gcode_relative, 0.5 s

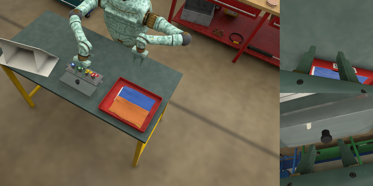R 707 -15 985, 51 -1 -86, 1 100 0, 45. L 397 282 978, 15 -1 -99, 0 100 -1, 44. Base. Camera 1377 665 2271, -49 -16 -85, -45 89 9

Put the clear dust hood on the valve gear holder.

T1 G91 G1 X20.4 Y0.3 Z-24.4 A0.0 B-0.3 C-1.0 S44.9
